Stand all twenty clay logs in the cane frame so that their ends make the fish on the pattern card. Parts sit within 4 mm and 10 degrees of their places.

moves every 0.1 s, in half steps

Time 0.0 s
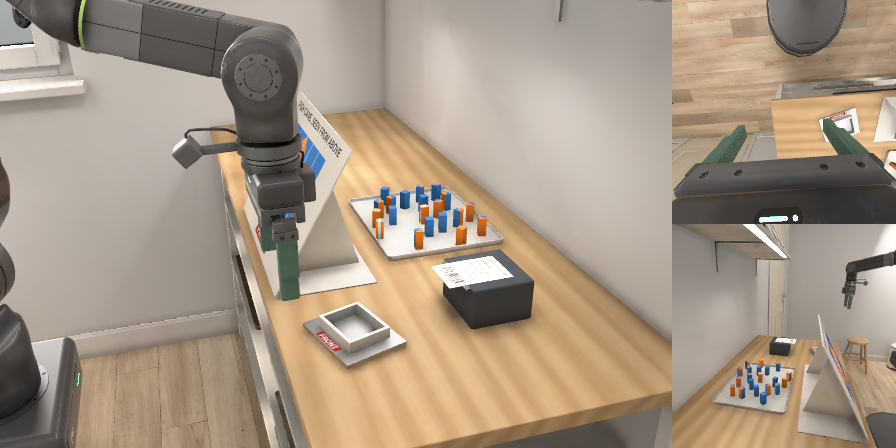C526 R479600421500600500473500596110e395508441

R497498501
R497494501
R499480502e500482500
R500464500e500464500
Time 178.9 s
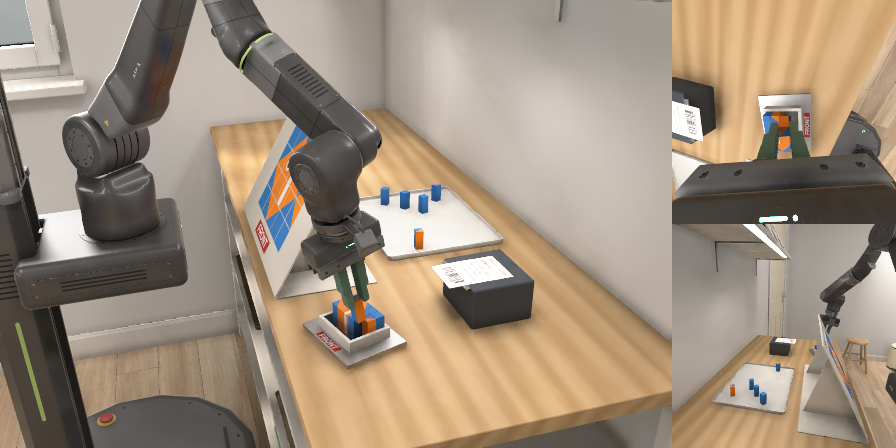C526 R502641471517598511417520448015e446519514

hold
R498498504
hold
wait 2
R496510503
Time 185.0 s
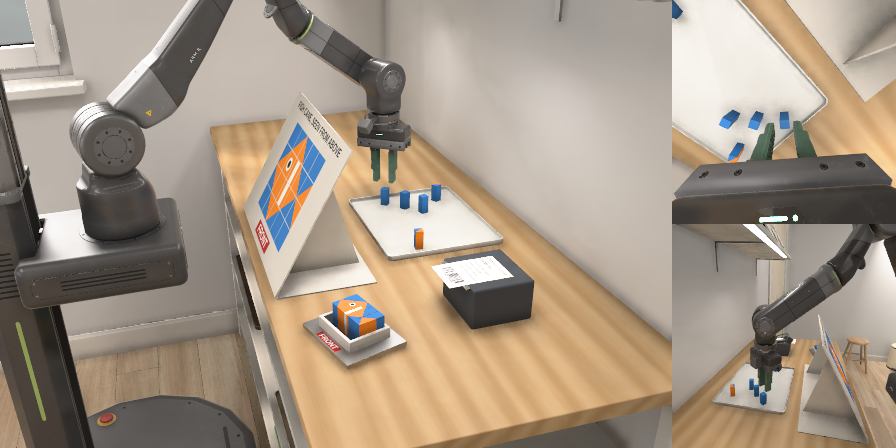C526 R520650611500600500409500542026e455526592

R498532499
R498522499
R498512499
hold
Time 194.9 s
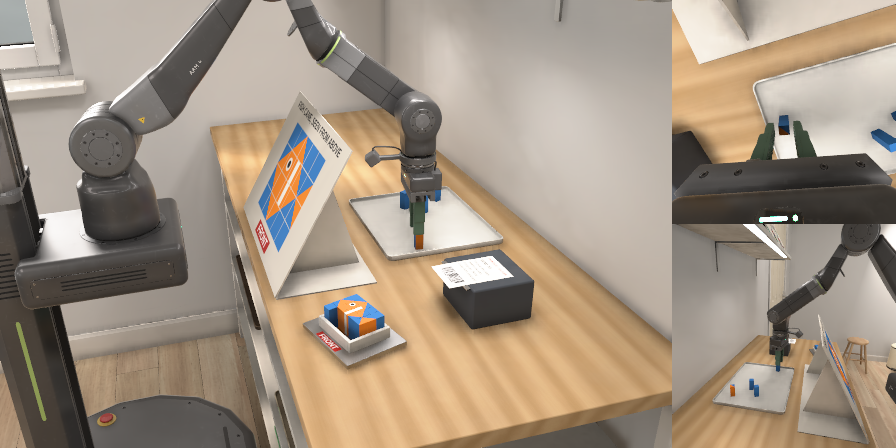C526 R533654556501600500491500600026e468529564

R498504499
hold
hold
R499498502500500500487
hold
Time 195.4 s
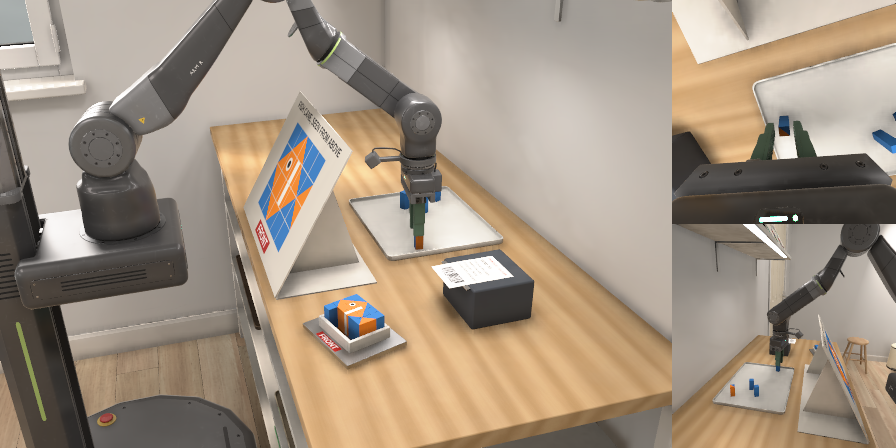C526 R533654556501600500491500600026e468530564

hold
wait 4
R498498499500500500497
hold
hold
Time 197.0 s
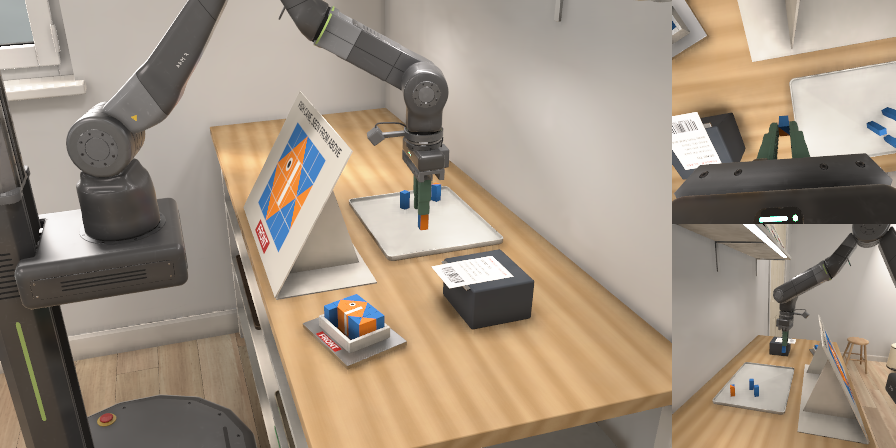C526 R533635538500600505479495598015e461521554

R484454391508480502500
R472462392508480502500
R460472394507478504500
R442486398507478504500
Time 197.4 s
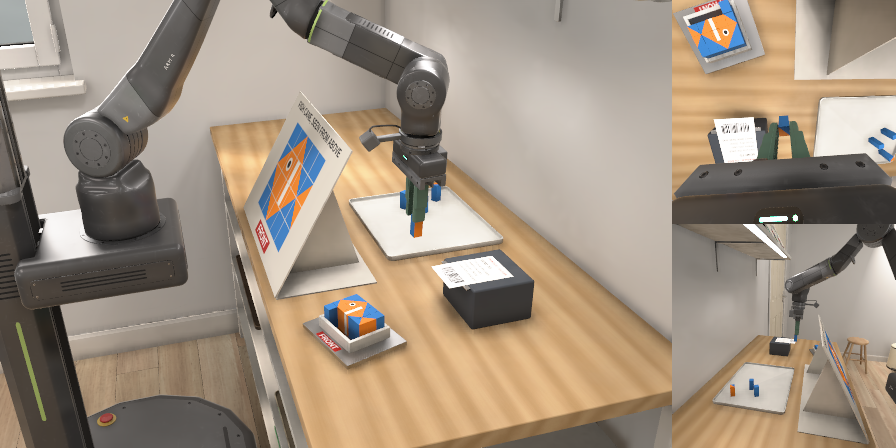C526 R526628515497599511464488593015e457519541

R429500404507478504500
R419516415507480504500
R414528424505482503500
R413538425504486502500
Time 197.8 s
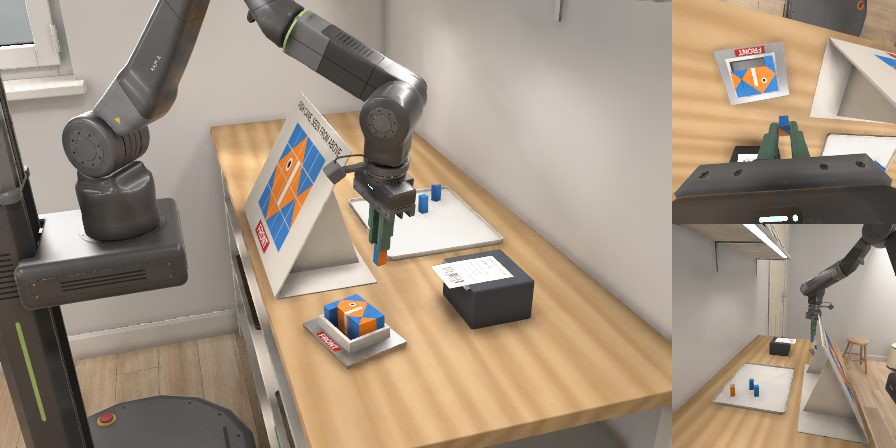C526 R511632498493599515453483586015e453518529

R417540427503490504500
R428536431503494504500
R442528439501496503500
R460518456
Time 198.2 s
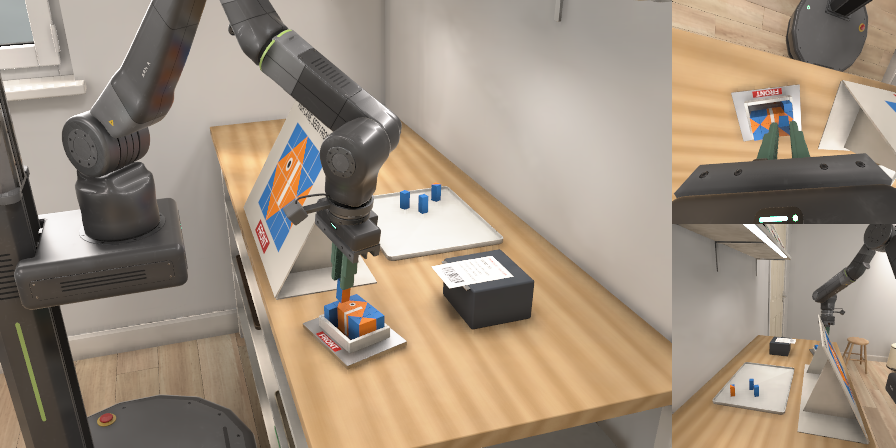C526 R495640481490598517448480583015e450520519

R476510473
R489502487498500499500
R495500497
R497498501
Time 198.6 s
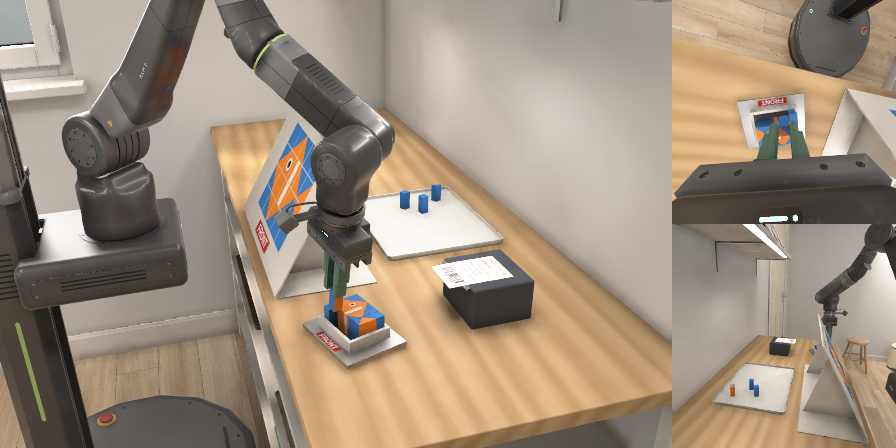C526 R493641479490598516448481583015e450520517

hold
R497500501
R499512502
R500524504503500499500
R500528504
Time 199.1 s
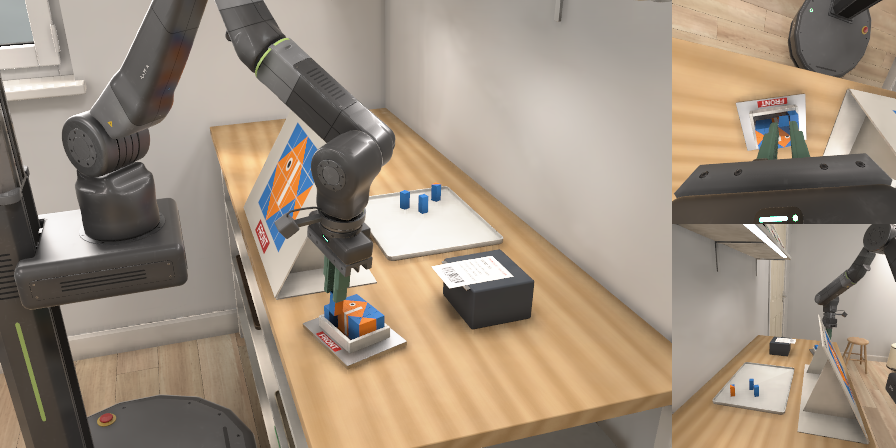C526 R493644479490598517448480583015e451522516

R499526502
R498524504
R496524503
R496520503
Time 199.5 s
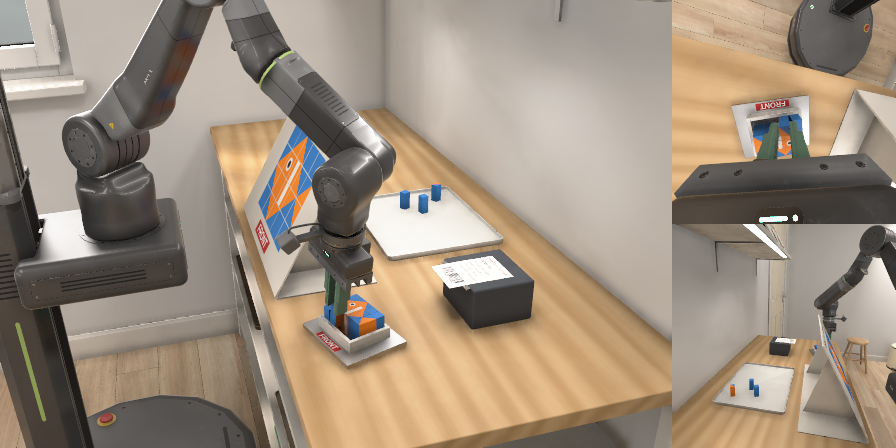C526 R493650479490598518448480583015e454525514

R496516503
R497508505
hold
hold
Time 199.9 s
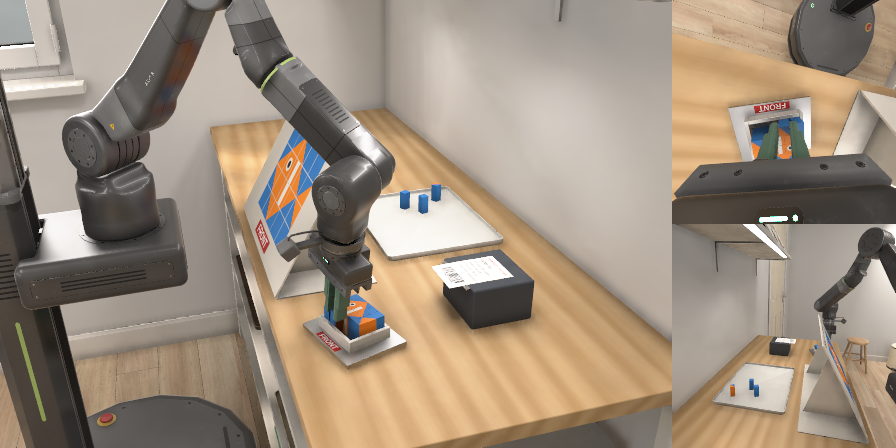C526 R493652480491598518448480583015e454526514

hold
R498500499
R498502499500500500516
R498502499
hold
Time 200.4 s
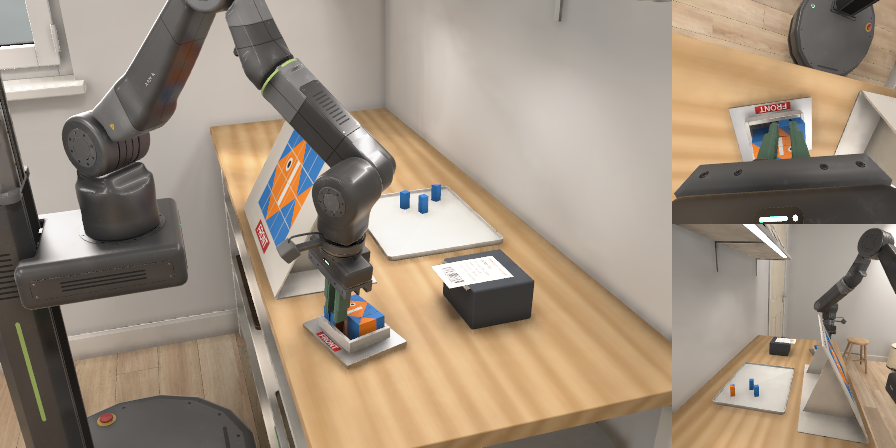C526 R493653480490598518448480583015e455526514

hold
hold
hold
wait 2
R502484505
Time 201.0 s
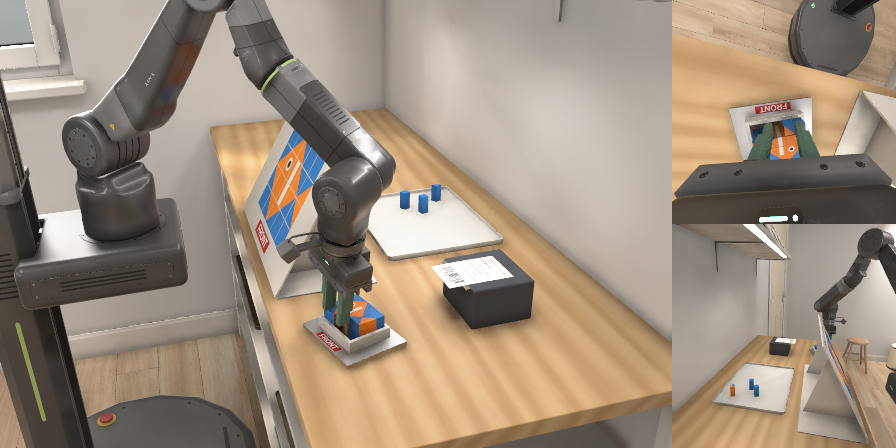C526 R493653479490598518448480583031e455526514

R508470515498500499495
R527474547
R549486581
R562494600
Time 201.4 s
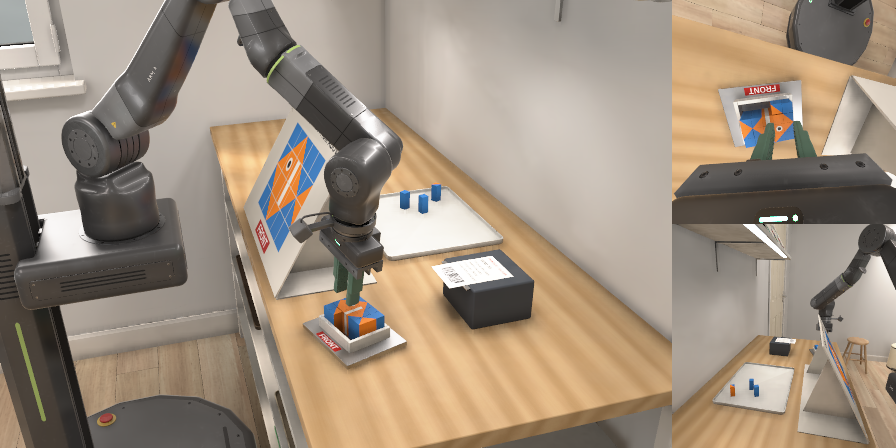C526 R499648489491598517448481583026e455523521

R563494605
R560494608
R557494608
R554496609
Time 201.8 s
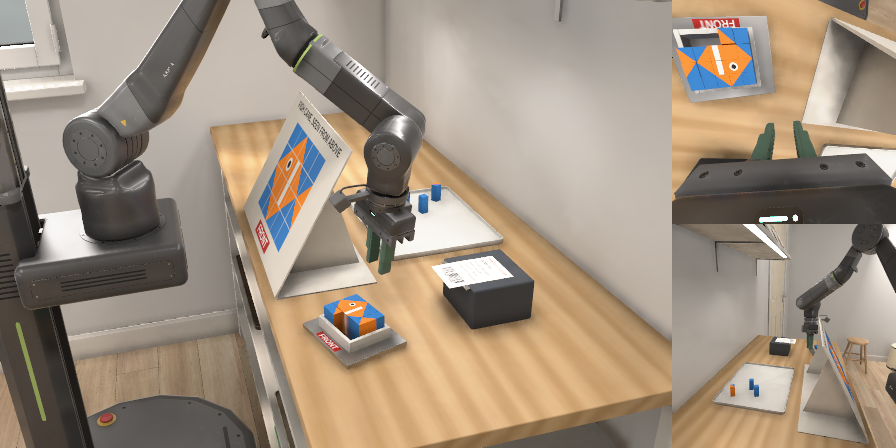C526 R513647512490598516448481583026e461524534

R554496609
R551496612
R550498614
R547498614
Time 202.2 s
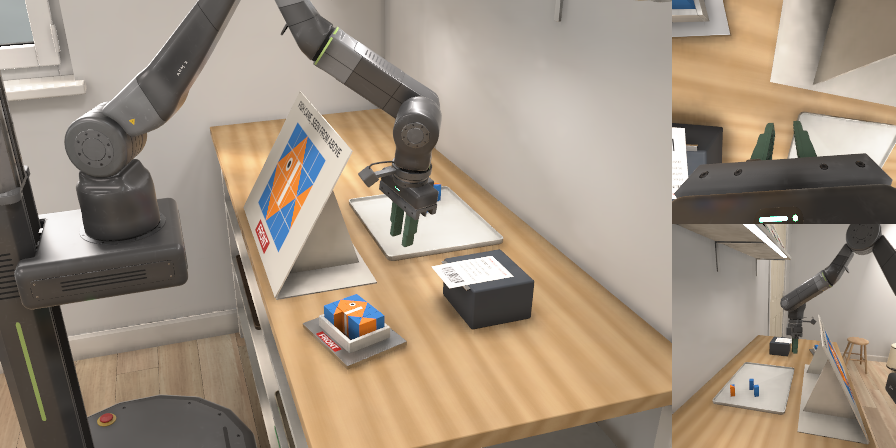C526 R525647536490598517448481583026e465526548

R544498615501498498500
R540498615499496497500
R538498614496494495500
R538500614492492493500
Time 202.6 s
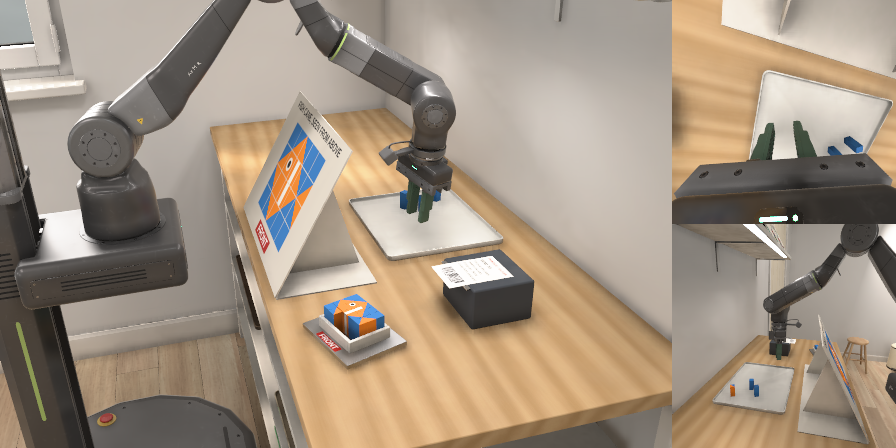C526 R534647561491599515445483582026e468530562

R537498616490490493500
R533500616490488493500
R531500615490486493500
R530500616490488493500
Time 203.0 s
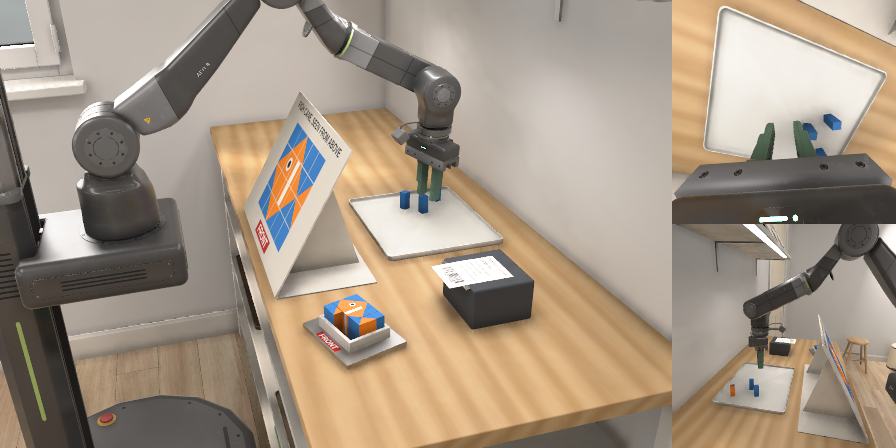C526 R542647587495600506438492578026e469535578

R528500616493490492500
R526500603495490493500
R521500587496492495500
R514500562
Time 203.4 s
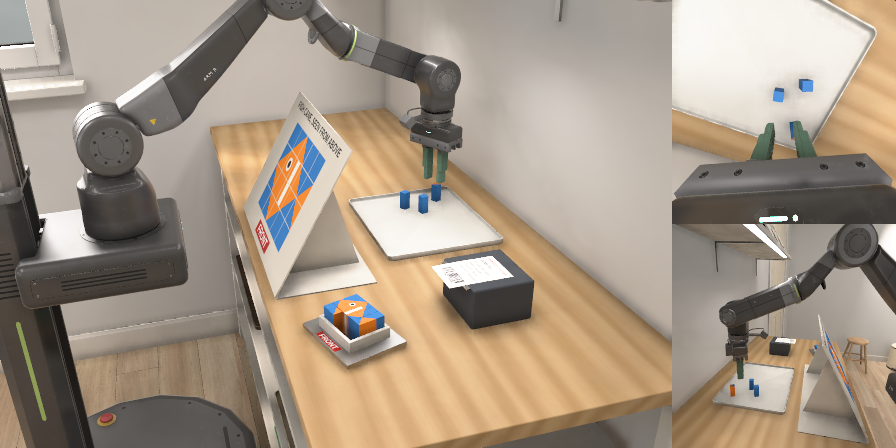C526 R548648609499600501432499573026e470542591

R509498539
R502498517501500498500
hold
hold
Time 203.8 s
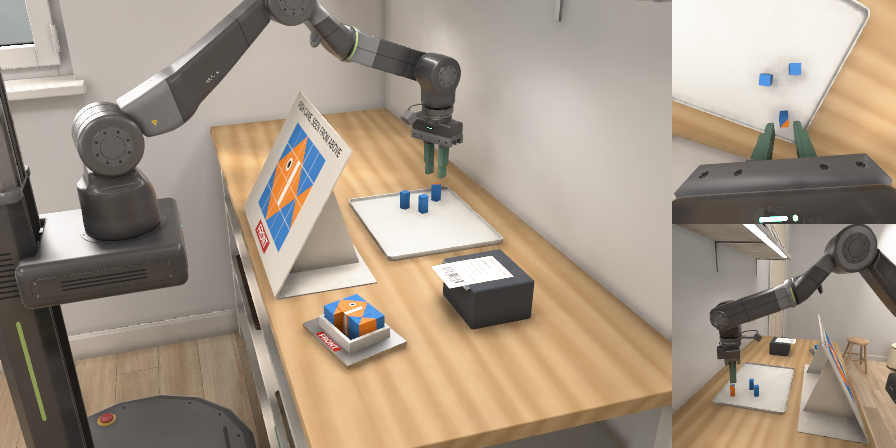C526 R549648615500600500432500573026e470544594

hold
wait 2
R499498497
hold
R497498496
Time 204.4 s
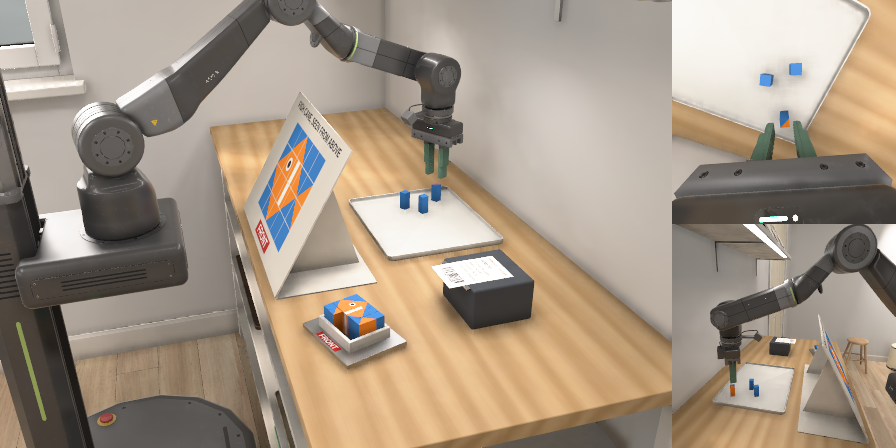C526 R549648615500600501432500573026e470544594

hold
hold
R500514500
R500528500
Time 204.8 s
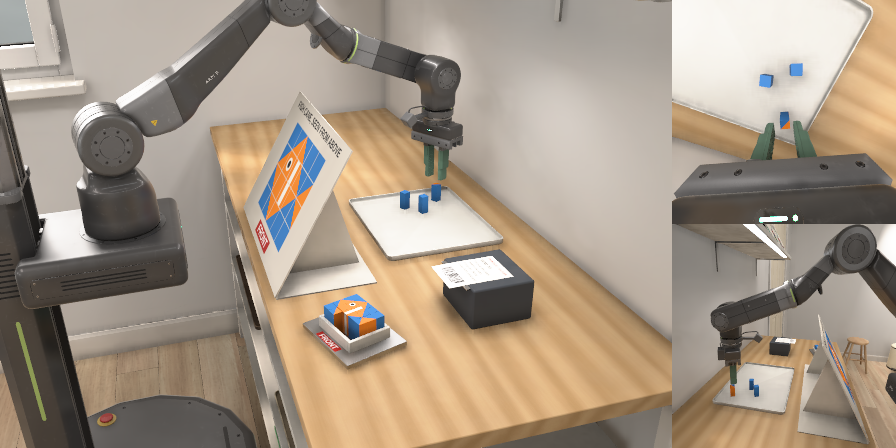C526 R549650614500600501432500573026e470545594

R498530499
R498520499
R498512499
R498506499
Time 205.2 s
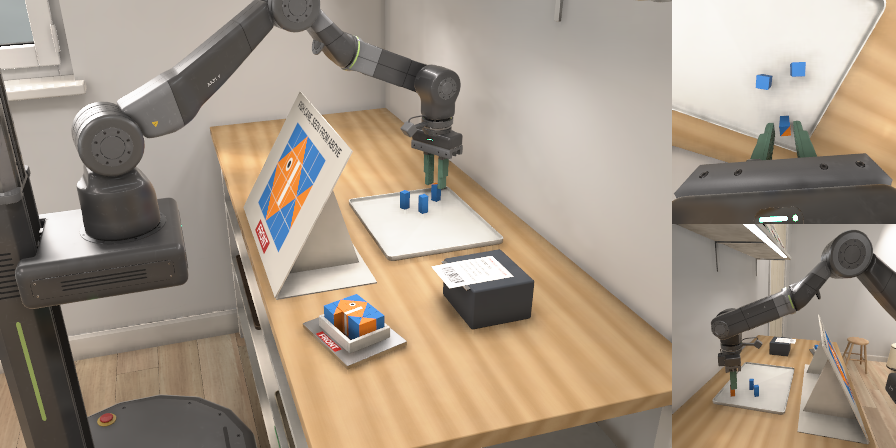C526 R549654614500600501432500573026e472548595

hold
R498498499500500500487
hold
hold
hold
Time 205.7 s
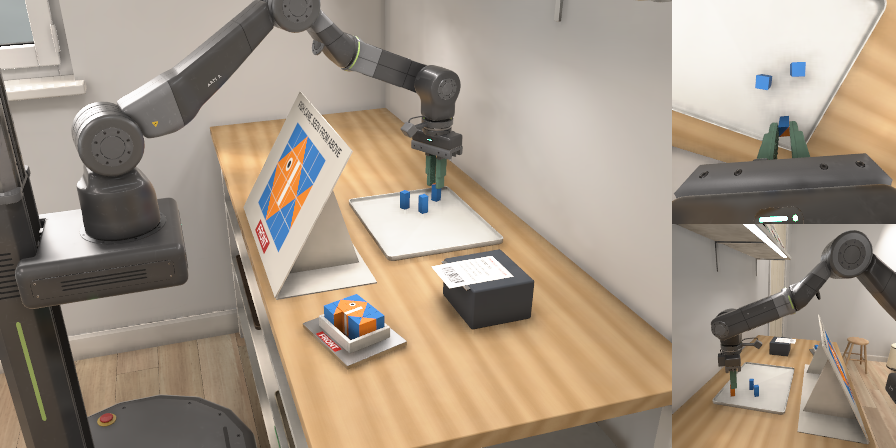C526 R549654614500600501432500573015e472548595

hold
hold
R498498499500500500497
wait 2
R498480499
R497458496
R497434485
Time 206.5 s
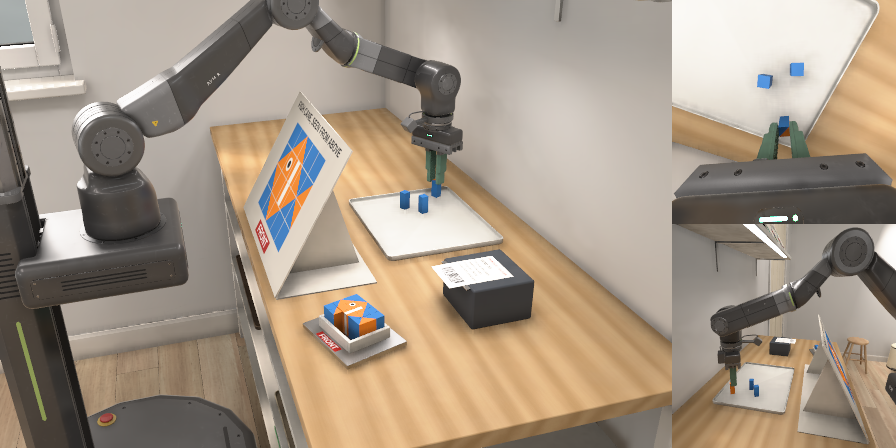C526 R549650614500600500432500573015e471546594

R494426465
R490448426
R483476393
R480490378
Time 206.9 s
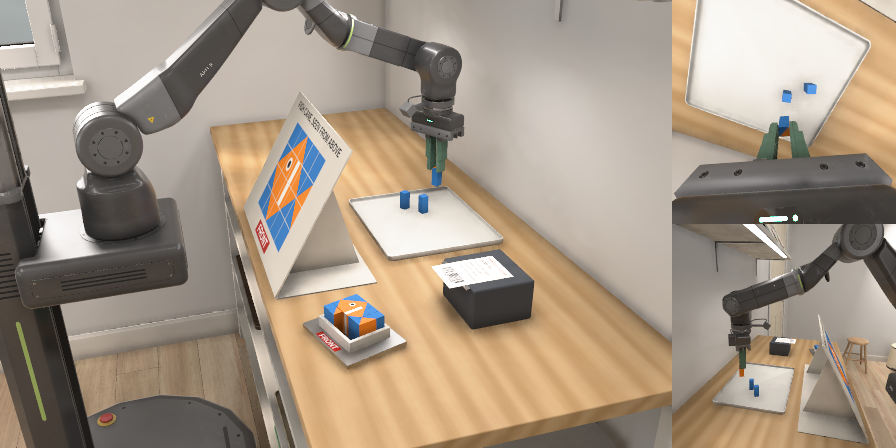C526 R547640600500600501432500573015e467535585

R478492377
R476494377
R473496378
R467496380
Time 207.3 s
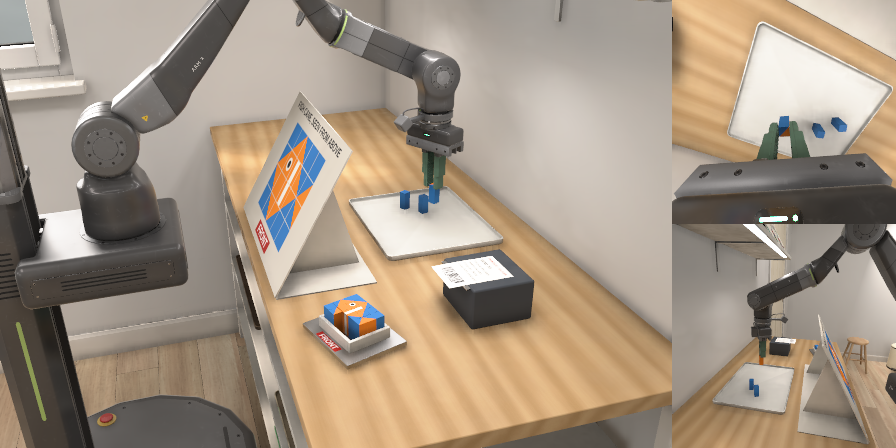C526 R542639573500600501432499573015e465528571

R465498381
R465498381
R462498381
R458498384
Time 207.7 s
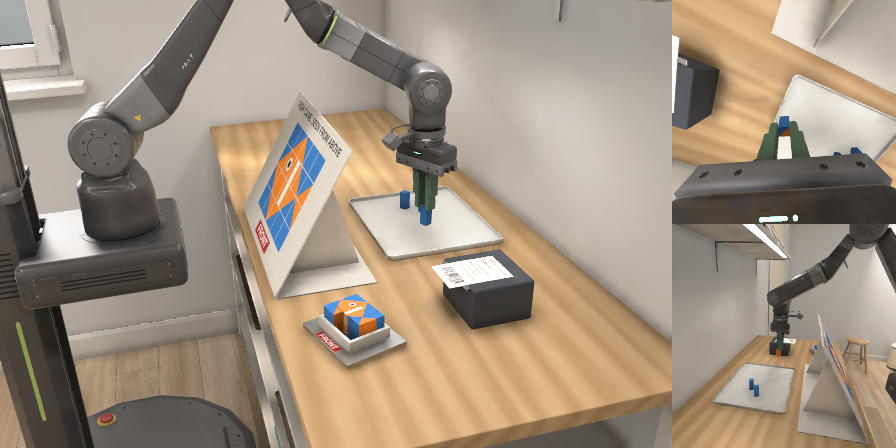C526 R535639547500600501432499573015e462523558

R455500387499502502500
R452500387503506504500
R449500388504508505500
R447500389506508506500
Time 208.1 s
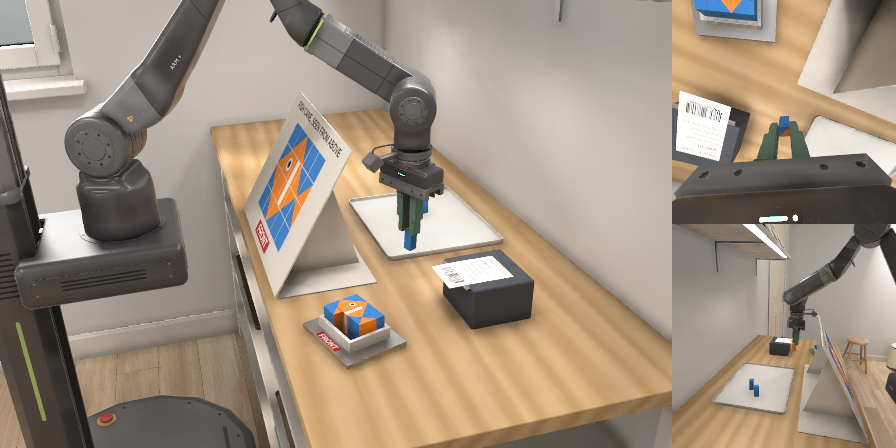C526 R525639522498600503434496575015e459520545

R443500392506508506500
R439500394506510506500
R437502398508510507500
R435502398507510508500
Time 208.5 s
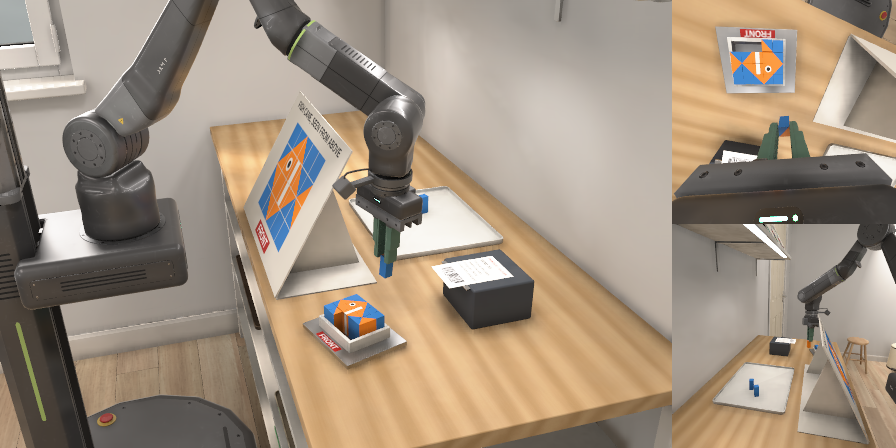C526 R512639498494599510440489579015e456520530

R431504401505510507500
R435504415506508506500
R442504430505508503500
R458502452504506502500
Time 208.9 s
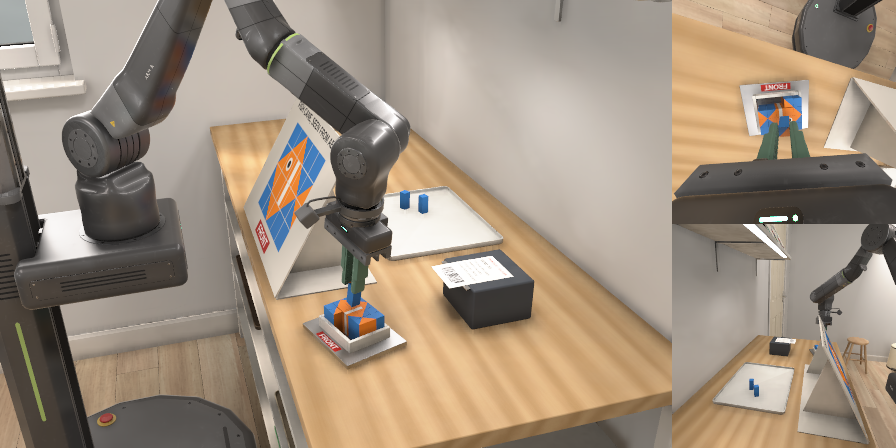C526 R499641479491598515446483583015e452522518

R471500470501504503500
R487500486
hold
R497498501
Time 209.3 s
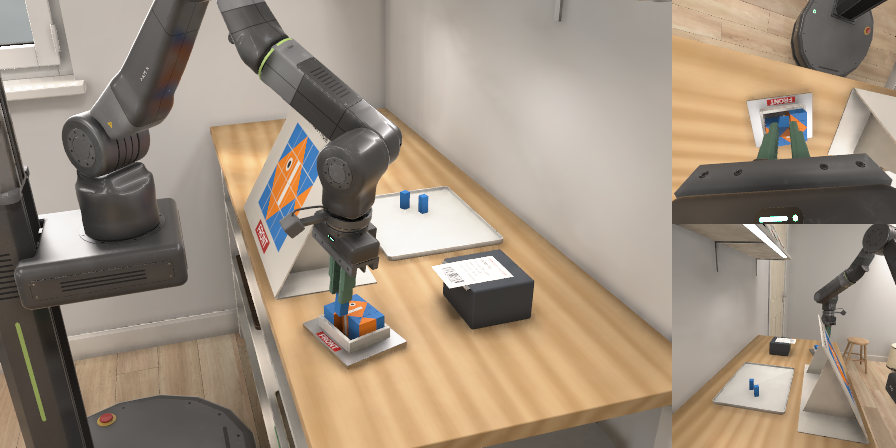C526 R495641475490598516448482583015e451522515

hold
hold
R499498502
R500498504
hold
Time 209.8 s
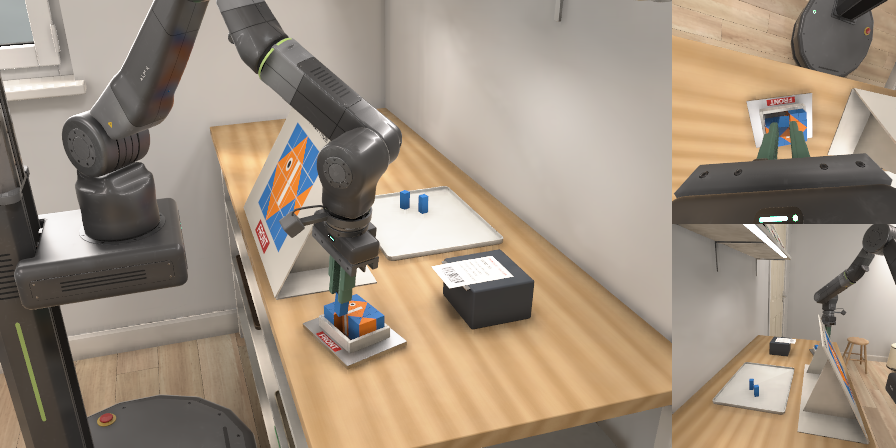C526 R495641475490598516448482583015e451522515

hold
hold
R499512502503500499500
R499526502
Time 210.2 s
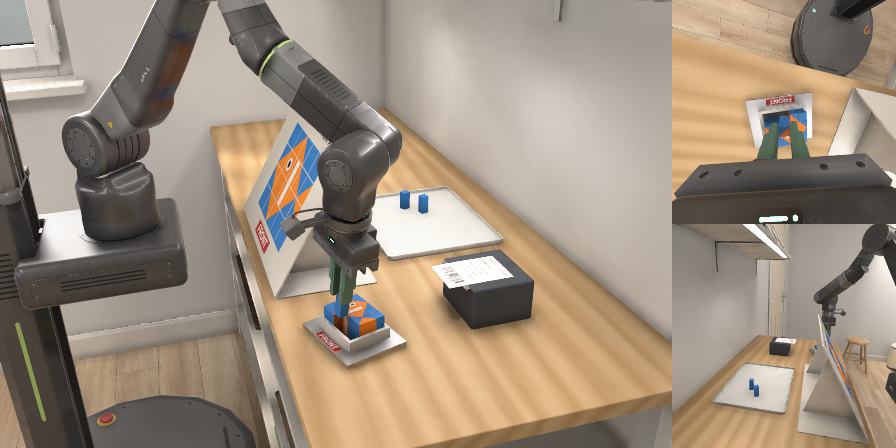C526 R495643475490598517448481583015e451523515

R499528502
R498524504
R498524504
R496524503
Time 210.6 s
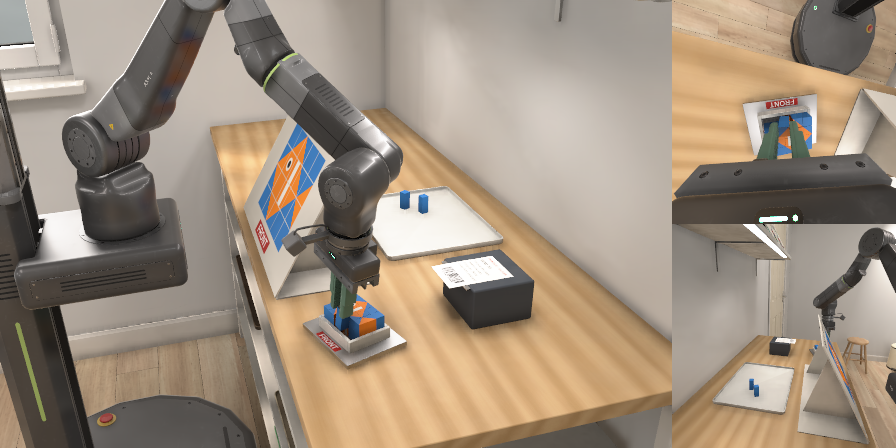C526 R495649476490598517448481583015e454526513

R496522503
R495516504
R498508504
hold
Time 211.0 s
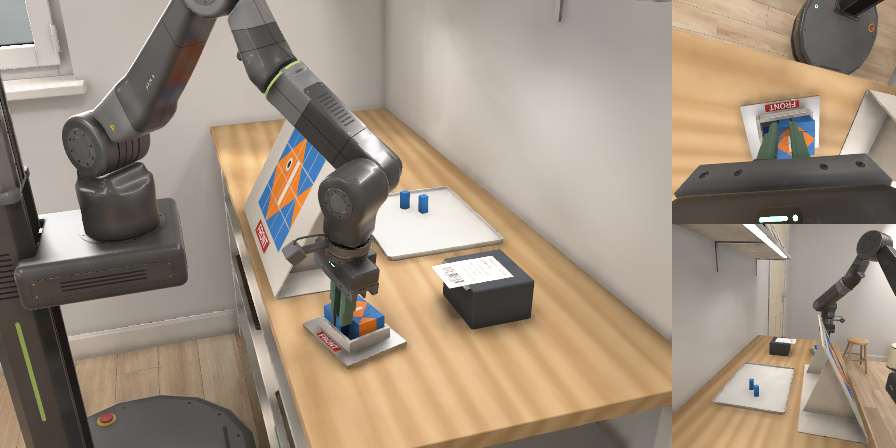C526 R495652476490598517448481583015e455528512

R497498501
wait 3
R499500502
R500502500500502500516
R500502500
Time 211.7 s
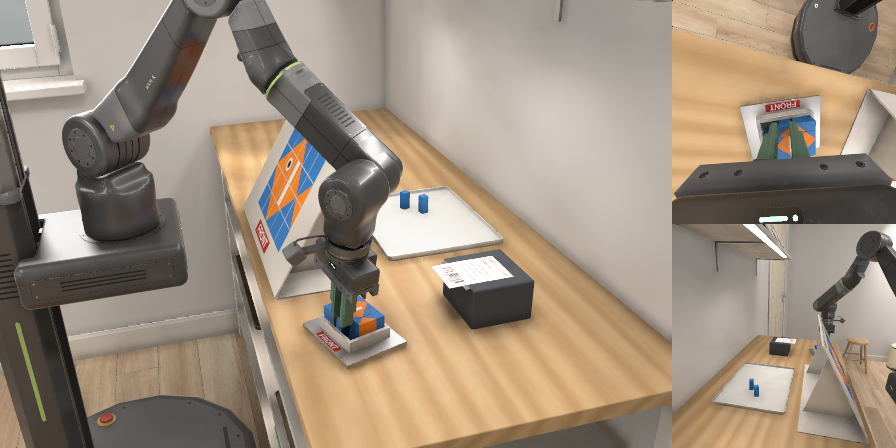C526 R495653476490598517449481584015e456528512

R497500501500500500500
hold
hold
hold
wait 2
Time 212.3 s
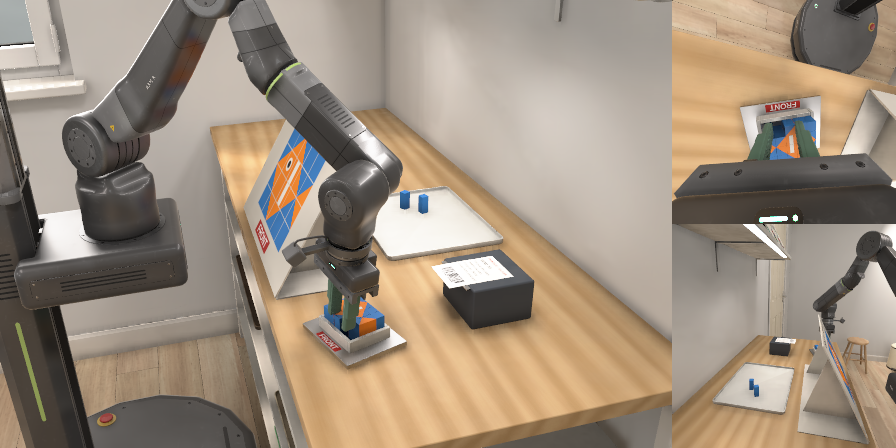C526 R495653476490598517448481583031e456528512

R500484504
R506470515500500500495
R525472546
R545484581
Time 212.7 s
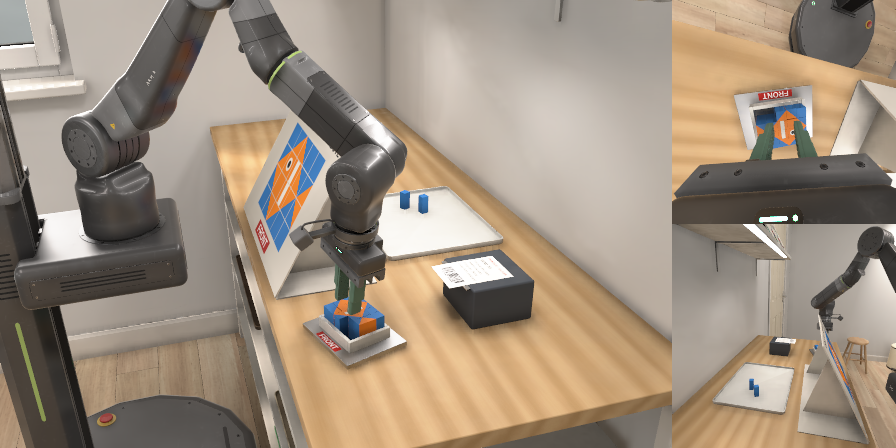C526 R498648480491598517448481583027e455525516

R554490602
R555490608
R554492609
R552494610
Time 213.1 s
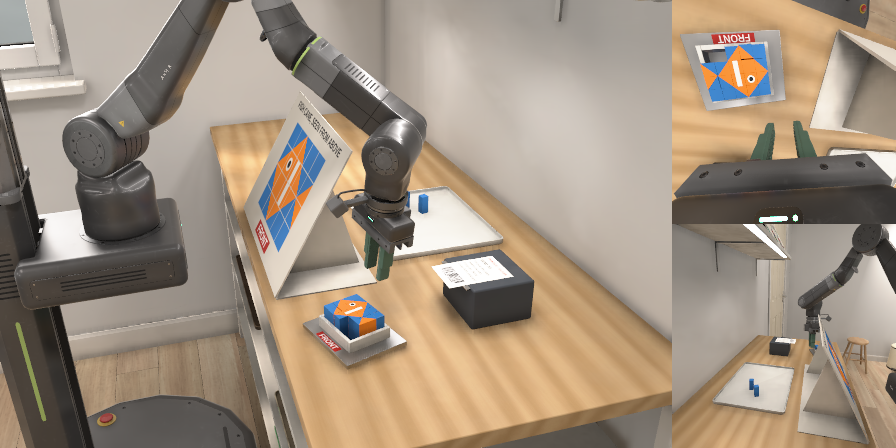C526 R512647506490598517448481583026e460524529

R550496609
R549496611
R548498613
R544498615
